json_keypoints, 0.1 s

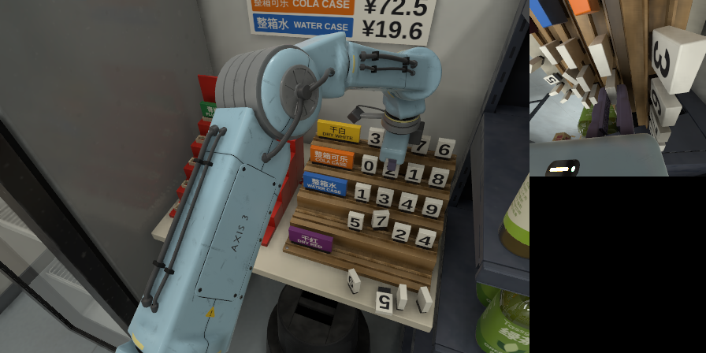R 673 -148 172, 0 -1 -100, 100 0 0, 11. Base. Camera 78 -176 678, 63 36 -69, 41 -91 -11
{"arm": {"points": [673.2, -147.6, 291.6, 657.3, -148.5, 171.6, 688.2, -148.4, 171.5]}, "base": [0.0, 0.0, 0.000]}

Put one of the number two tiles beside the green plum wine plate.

{"arm": {"points": [673.1, -147.4, 300.7, 659.3, -148.4, 180.7, 686.2, -148.2, 180.6]}, "base": [0.0, -0.1, 0.000]}
